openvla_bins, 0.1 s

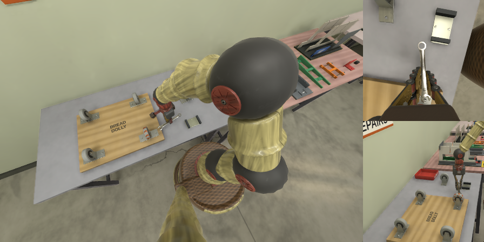R -78 -4 800, 3 40 92, 57 74 -34, 13. Camera 805, 0 -42 -91

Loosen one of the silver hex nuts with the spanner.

126 129 129 128 130 132 0
